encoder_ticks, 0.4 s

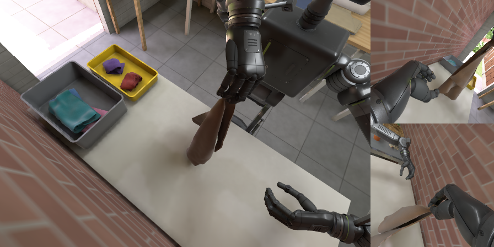R joints 151 32 -116 98 123 -51 10, 441 -46 552, 25 2 -97, 64 75 17, 0, tips 10 47 121, 18 52 125, 3 56 126, -12 45 119, -28 51 109. L joints 72 58 -61 82 138 -63 5, 496 203 358, -38 -79 -48, -89 45 -4, 28, tips 15 -25 124, 21 -68 125, 4 -68 125, -12 -69 122, -27 -71 109. Torso joints 351. Base. Camera 714 -11 892, -38 -20 -90, -60 80 7
3770,2411,734,3161,3444,1472,2158,0,10,47,121,18,52,125,3,56,126,-12,45,119,-28,51,109,2865,2711,1353,2978,3619,1326,2101,28,15,-25,124,21,-68,125,4,-68,125,-12,-69,122,-27,-71,109,351,0,0,2048

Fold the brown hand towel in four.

3772,2430,727,3148,3437,1455,2239,0,20,73,107,19,36,117,5,46,120,-11,45,119,-28,51,109,2733,2791,1365,3157,3666,1571,2157,28,15,-25,124,21,-68,125,4,-68,125,-12,-68,122,-27,-71,109,351,0,0,2048
